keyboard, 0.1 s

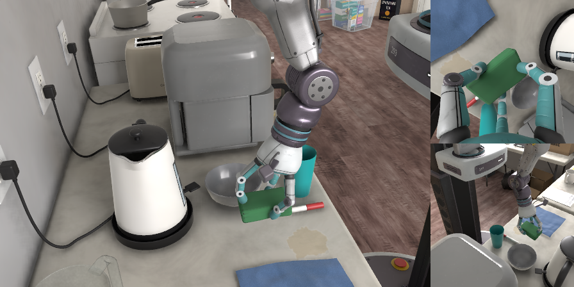R 51 467 561, -34 94 -7, -55 -14 82, 54, tips 0 -34 123, 28 16 123, -30 17 123. Camera 549, -4 52 85, 100 7 0

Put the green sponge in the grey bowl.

> a2 r3 w1 x4
